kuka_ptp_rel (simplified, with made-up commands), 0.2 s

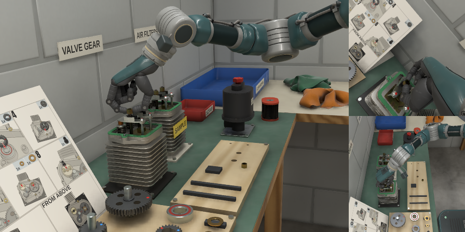R joints 64 31 -65 97 44 -71 39, 616 -13 998, 4 2 -100, 93 36 5, 2, tips 18 34 106, 19 58 108, 7 45 65, -10 42 57, -21 42 52. Torso joints 755. Base. Camera 176 746 1240, 38 -88 -28, -92 -39 -5

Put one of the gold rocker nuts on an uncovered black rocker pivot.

PTP_REL {A1 -0.02, A2 0.05, A3 0.00, A4 0.09, A5 -0.02, A6 -0.01, A7 0.03}
GRIP(0.2)
